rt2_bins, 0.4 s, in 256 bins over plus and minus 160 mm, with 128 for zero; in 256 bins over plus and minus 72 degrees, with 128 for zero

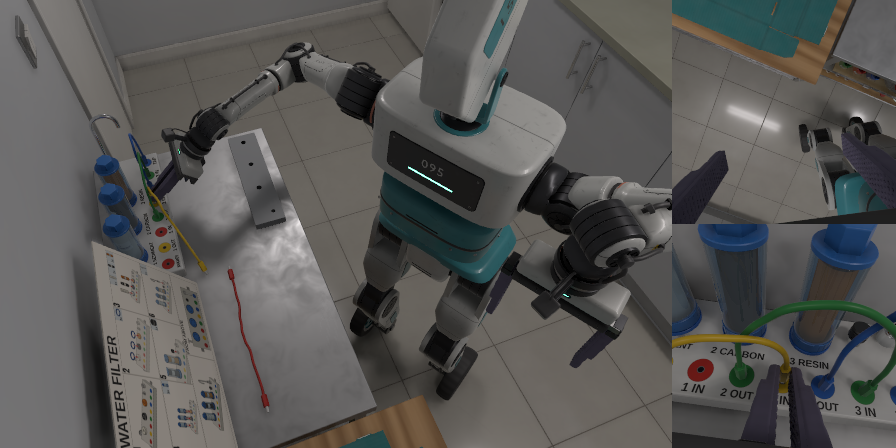R 400 -624 916, 61 -36 -70, -51 -86 0, 11. L 325 297 1228, 0 0 -100, 0 -100 0, 128. Base. Camera 770 267 1962, -46 -36 -81, -63 78 0

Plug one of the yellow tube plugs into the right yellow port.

0 127 128 123 129 130 128 255 128 128 128 128 128 128 0 128 128 128
